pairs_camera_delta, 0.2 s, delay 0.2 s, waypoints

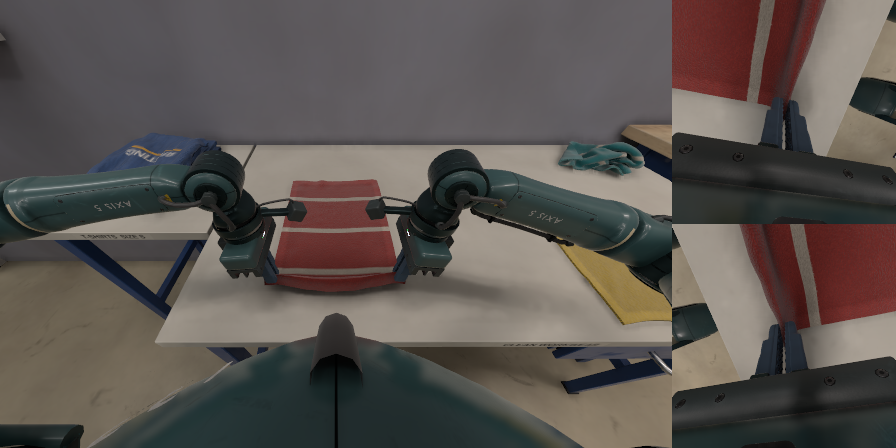R 123 93 428, -14 71 68, 0 -69 72, 5. L -123 95 426, 13 72 69, -1 69 -72, 5. Base. Head 0 46. Camera 1247, 0 -70 -72

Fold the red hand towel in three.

R: position x=+0 y=-50 z=+15 rotation rx=-3.5 ry=+0.0 rz=+0.0 grip=+1 | L: position x=+2 y=-49 z=+16 rotation rx=-3.5 ry=+0.0 rz=+0.0 grip=+1 | head pan=-0.1 tilt=+0.0
